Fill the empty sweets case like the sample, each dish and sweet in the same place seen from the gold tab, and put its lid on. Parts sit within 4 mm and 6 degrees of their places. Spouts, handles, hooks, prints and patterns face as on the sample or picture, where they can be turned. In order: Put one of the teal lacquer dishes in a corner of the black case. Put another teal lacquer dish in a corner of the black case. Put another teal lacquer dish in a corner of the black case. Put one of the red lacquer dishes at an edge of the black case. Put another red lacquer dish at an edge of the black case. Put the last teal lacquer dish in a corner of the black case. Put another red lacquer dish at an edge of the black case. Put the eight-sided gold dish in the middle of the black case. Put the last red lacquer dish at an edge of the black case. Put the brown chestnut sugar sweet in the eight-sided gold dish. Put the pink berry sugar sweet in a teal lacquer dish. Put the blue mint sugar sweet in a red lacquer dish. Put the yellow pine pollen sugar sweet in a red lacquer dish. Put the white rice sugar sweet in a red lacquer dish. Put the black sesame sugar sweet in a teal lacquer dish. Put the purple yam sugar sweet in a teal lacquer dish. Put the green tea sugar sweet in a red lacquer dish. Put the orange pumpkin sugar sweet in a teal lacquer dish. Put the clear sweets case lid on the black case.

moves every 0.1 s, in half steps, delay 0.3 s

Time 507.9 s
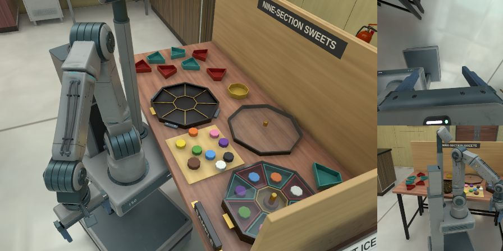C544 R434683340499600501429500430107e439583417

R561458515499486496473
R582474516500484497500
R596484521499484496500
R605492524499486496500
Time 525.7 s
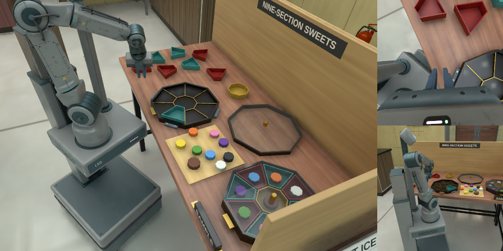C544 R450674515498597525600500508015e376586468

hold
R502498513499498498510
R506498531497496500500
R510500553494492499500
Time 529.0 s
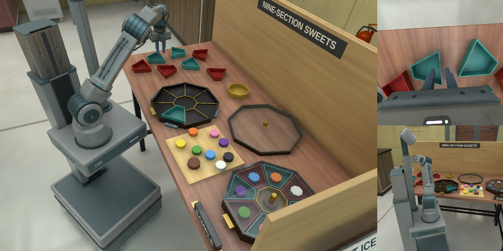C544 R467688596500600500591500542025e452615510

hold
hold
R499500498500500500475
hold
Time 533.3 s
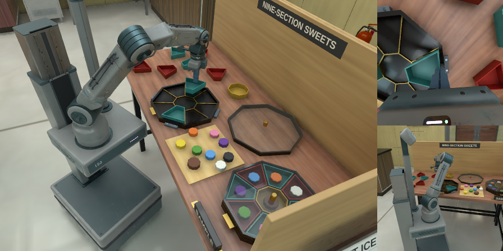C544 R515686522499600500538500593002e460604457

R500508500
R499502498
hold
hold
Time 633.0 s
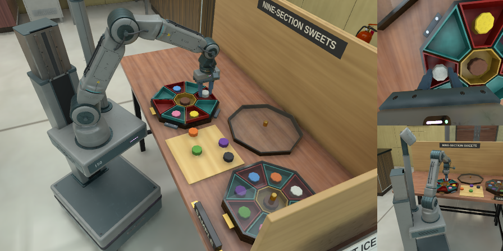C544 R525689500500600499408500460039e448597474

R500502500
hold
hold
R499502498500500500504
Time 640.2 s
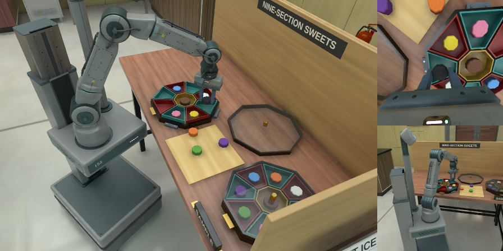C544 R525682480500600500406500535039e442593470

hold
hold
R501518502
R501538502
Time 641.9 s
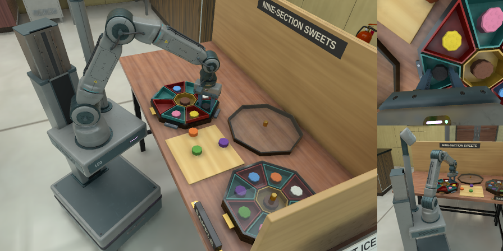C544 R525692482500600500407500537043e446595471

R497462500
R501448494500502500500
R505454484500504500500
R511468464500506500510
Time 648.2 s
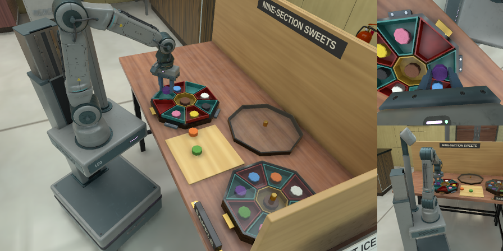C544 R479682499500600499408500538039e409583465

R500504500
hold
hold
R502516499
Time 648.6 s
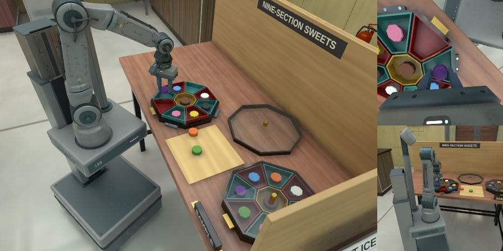C544 R478683500499600500407500537039e409583465

R502532499
R502536499
R500530500
R500524500
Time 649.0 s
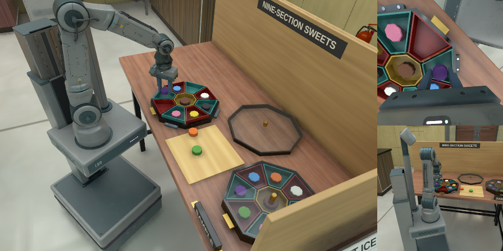C544 R478686500499600500407499537039e410583466

R500518500
hold
hold
R500502500500500500504
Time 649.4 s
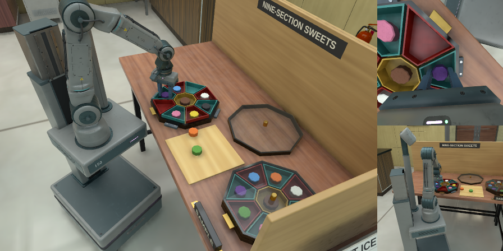C544 R478692500499600500407499537039e413584467

hold
R500496500
R499474498
R499452498
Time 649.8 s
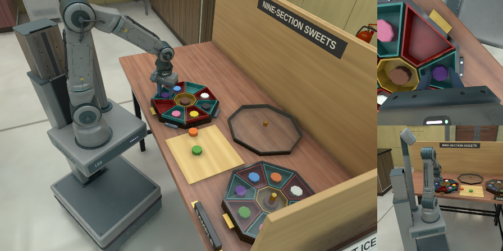C544 R478692500499600500407499537043e414584467

R503448490502496499500
R510456477500492500510
R519466458500490500500
R525474444500488500500
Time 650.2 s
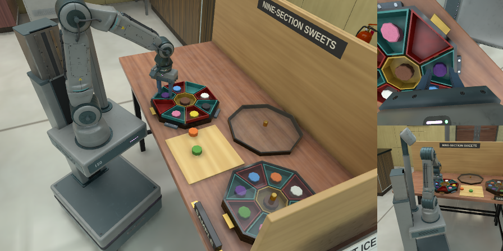C544 R478686500500600500407500537043e411584466

R532484426500484500500
R539490411499484498500
R544496402499484498500
R543498398500484500500
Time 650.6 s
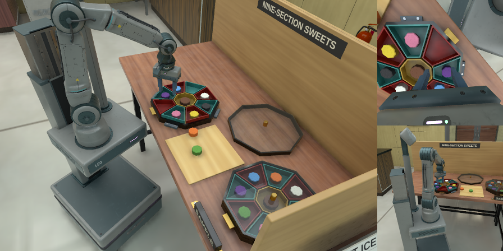C544 R482679490500600500404499529053e408583464

R545500396500482500500
R547500395499482498500
R547500395497484500500
R545500396497484500500
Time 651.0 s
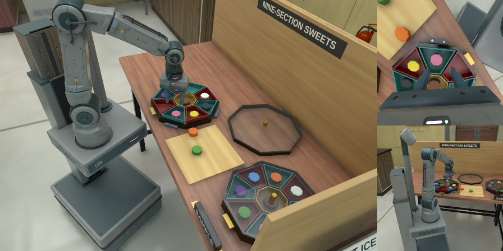C544 R491678470500600501402500517053e411583462

R545500396499484498500e551512494
R543502398499484498500
R543506403500482500500
R539512408500484500500
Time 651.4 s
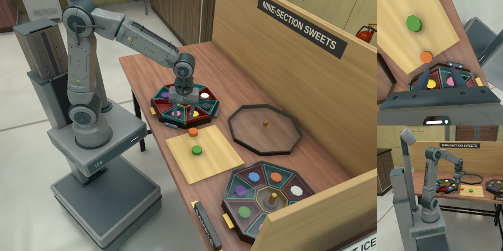C544 R500678451500600500400500506053e420585460

R533520423499484498500
R524526442499486498500
R516528461499490498500
R510524477499494498500
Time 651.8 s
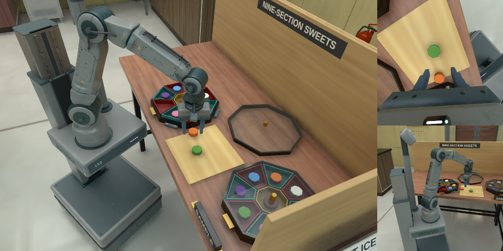C544 R509680428500600501400500493053e432588457

R506514488500496500500
R504506492
hold
hold
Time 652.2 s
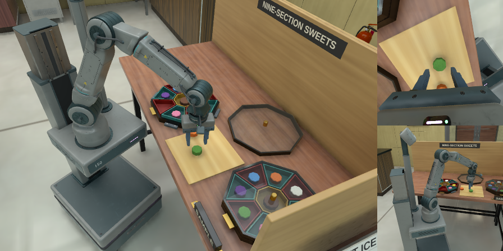C544 R512685420500600500401500486053e439591454

hold
R500518497497500500500
R501534494
R499538496
R500530497
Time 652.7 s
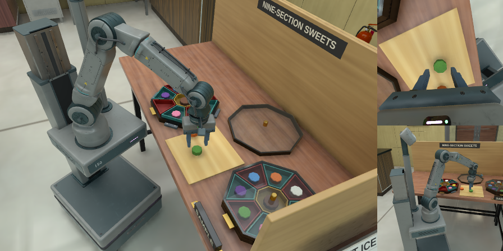C544 R513686420500600500401500486053e440592454

R500520500
R500512500
hold
hold
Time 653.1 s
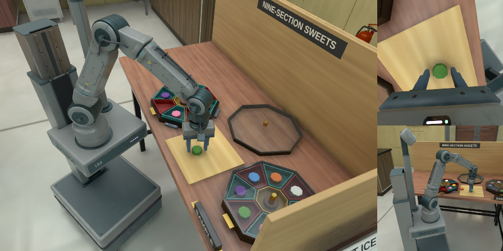C544 R513693419500600499401500486053e443593453

R500500500500500500485
hold
hold
hold
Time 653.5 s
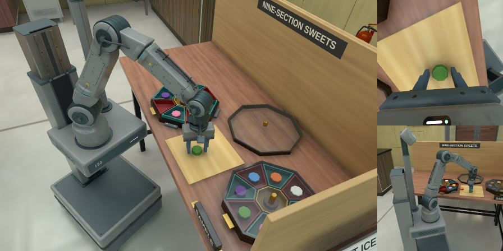C544 R513694419500600499401500486053e443594453

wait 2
R500476500
R498454501
R494448509500498500500
R488456521500496500500
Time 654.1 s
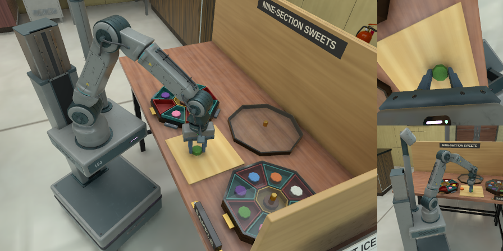C544 R513694419500600499401500486039e443594453

R480464537500494500500
R470472550500492500500
R462482566501492502500
R455488581501490502500
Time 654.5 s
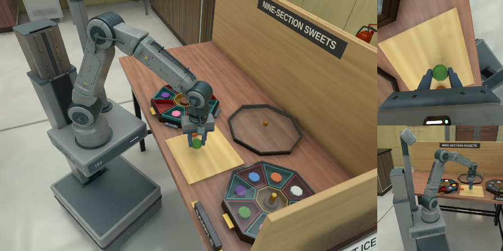C544 R512686420500600499401500485039e438591454

R450494587500490500500
R448498591500490500500
R447500592501492502500
R448500594501492502500
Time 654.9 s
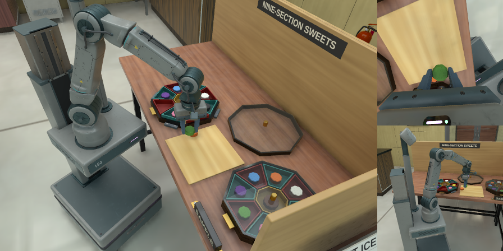C544 R504681434500600499402500478039e427587458

R447498592501490502500
R447500592500490500500
R450502587500490500500
R454504582503490500500
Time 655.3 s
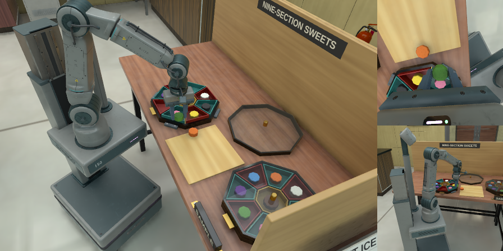C544 R494680454500600499404500472039e414584460

R462506566503492500500
R470506553501492502500
R479508536
R488508521501496502500
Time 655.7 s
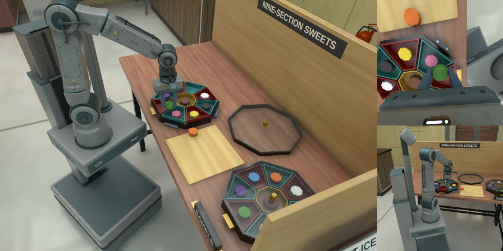C544 R483681472500600499406500465039e405583461

R494506509
R500506503
hold
hold
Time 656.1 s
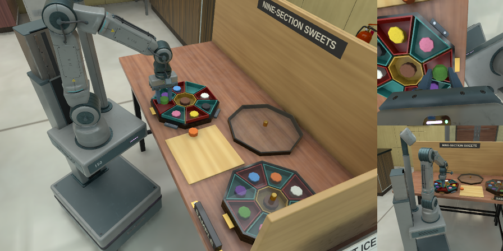C544 R478682480500600500408500461039e403583461

hold
R500516500
R500532500
R500538500
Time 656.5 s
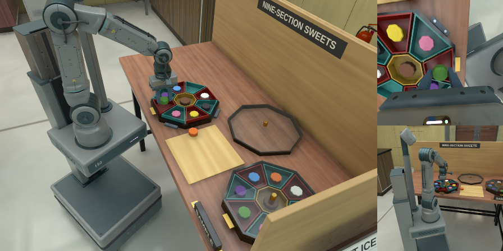C544 R478683481500600500408500460039e403583462

R500532500
R500524500
R500516500
R500508500
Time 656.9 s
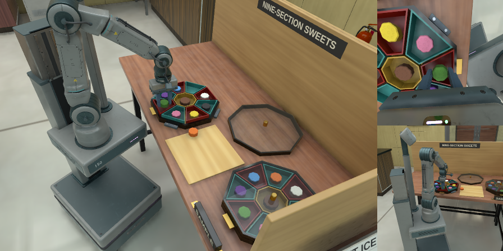C544 R478688481499600500408499460039e406583462

hold
hold
R500500500500500500504
hold
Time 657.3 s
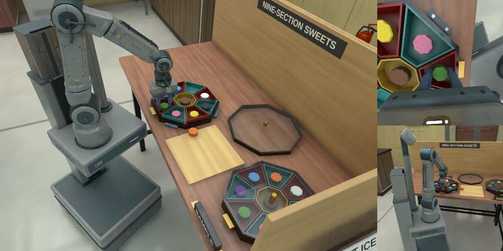C544 R478692481499600500408499460039e409583463

hold
hold
R500486500
R500462500
R504450495
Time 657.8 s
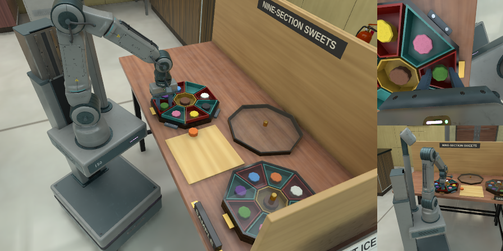C544 R478692481499600500408500460043e409583463

R510458487500498500500
R522470476500494500510
R532478463500492500500
R545484446499492498500
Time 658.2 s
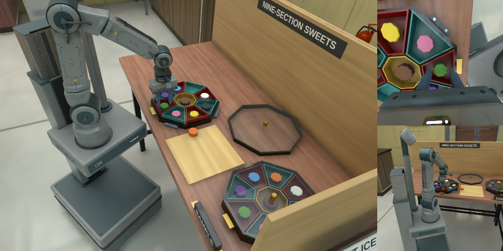C544 R478687481500600500408500460043e405583462

R557488435499490498500
R564494425500490500500
R567498420500490500500
R567504420499490498500
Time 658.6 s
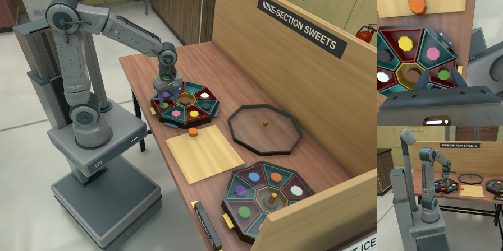C544 R485681473500600500410500456053e407583462

R564508425499490498500
R557514435499492498500
R545520446499492498500e552514499
R531522462499492498500
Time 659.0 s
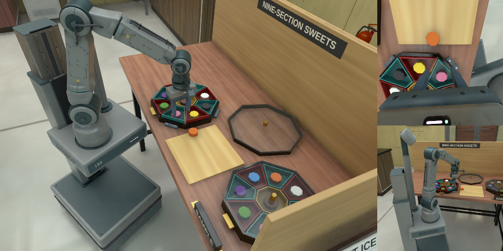C544 R499680457500600500414500449053e419585461

R520522477
R512516486500498500500
R507508492
R505502496
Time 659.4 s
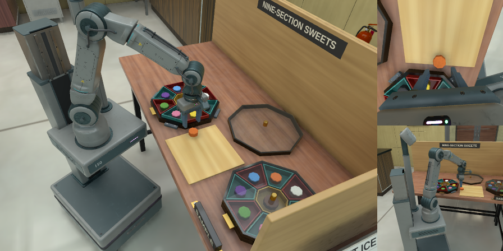C544 R508684445500600500417500444053e430588460

hold
hold
hold
R497516500500498500500
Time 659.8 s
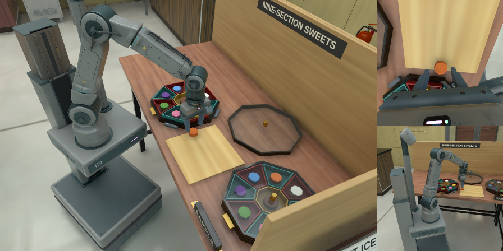C544 R510686443500600500418500443053e433589460

R496532501
R496536501
R498528501
R500518500
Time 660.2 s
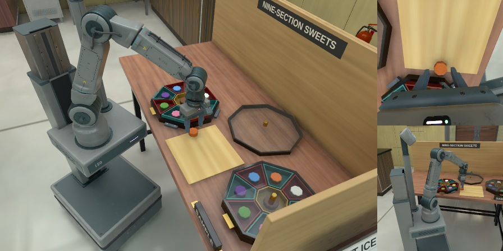C544 R510688443500600500418500442053e433589460

R500512500
hold
R500502500
R500500500500500500485
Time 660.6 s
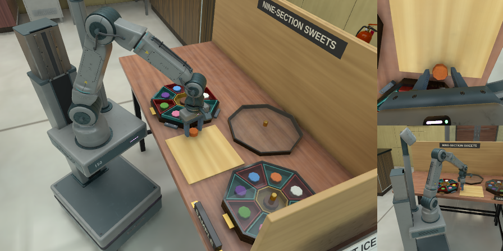C544 R510693443500600500418500442053e436590460

hold
hold
hold
hold
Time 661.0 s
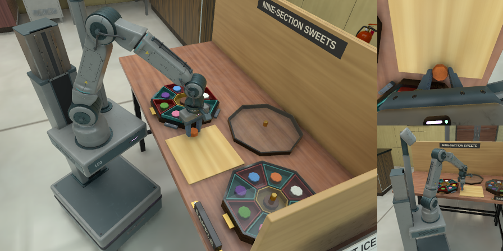C544 R510694443500600500418500442039e436590460

hold
R499476498
R498454501500498500500
R500448510500496500500
R501458524500492500500
R501466542500486500500
R499472558500482500500
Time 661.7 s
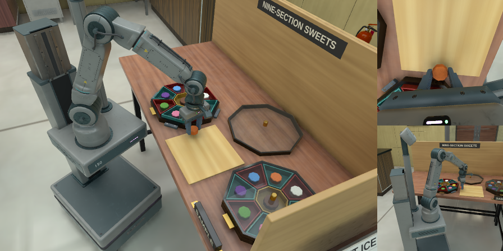C544 R510690443500600500419500442039e434589459

R499482576500482500500
R501490592500480500500
R500494600500480500500
R501498604500478500500
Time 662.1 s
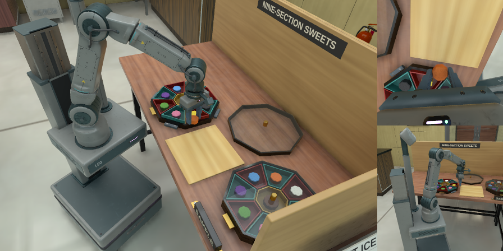C544 R510683450500600500423500436039e430588461

R500500607501478502500
R500500607501480502500
R499500606502480499500
R498500604502480499500
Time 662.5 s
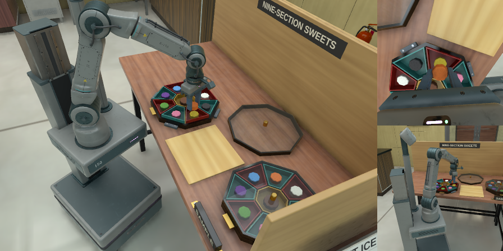C544 R510680472500600499435500424039e429587465

R500502600500480500500
R501504592500478500500
R500506577502480499500
R500508560502482499500
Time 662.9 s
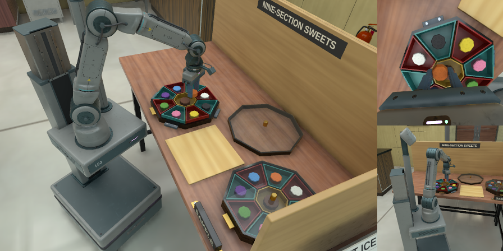C544 R510681494500600500447500415039e432589470

R500508540500486500500
R500508523501492502500
R500506510501496502500
R501506502
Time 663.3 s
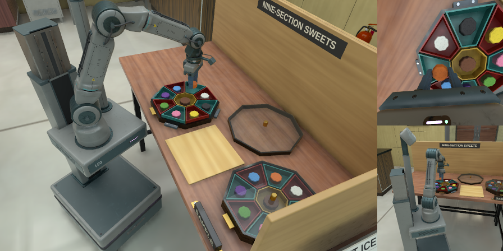C544 R510682511501600500460500409039e436591476

R500504500
hold
hold
R500516500
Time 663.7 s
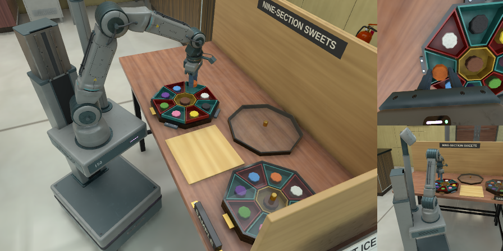C544 R511683514500600500464500407039e438592477

R500530497
R502536499
R502530499
R500524500
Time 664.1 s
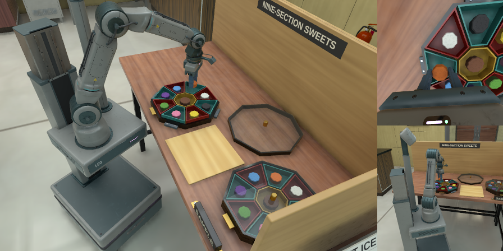C544 R511685514500600500463500407039e438592477

R500516500
hold
hold
hold
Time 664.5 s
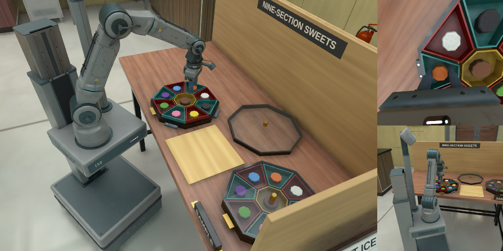C544 R511691514500600500463500407039e441594478

R499500498500500500504
hold
R500500500
hold
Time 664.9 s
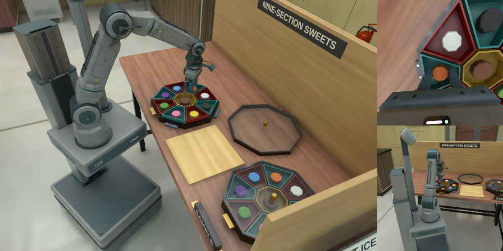C544 R511692514500600500463500407039e441594478

R500486500
R500462500
R502446496500500497500
R512448489500498497500
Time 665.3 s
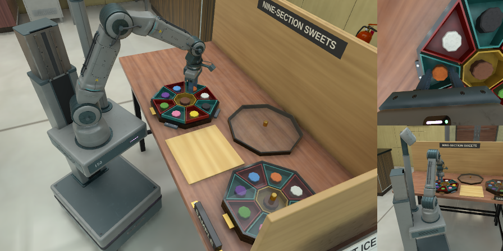C544 R511692514500600500463500407043e441594478

R524458479499494496496
R542466469498490494500
R555474456498488494500
R566484445500488493500
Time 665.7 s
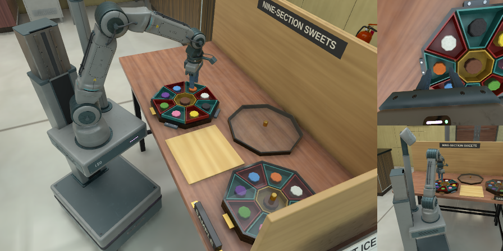C544 R512682512501600500464501407043e438592476

R576492438500488493500e532514493
R581496435498486491500
R584500435498486491500
R586500431498488491500
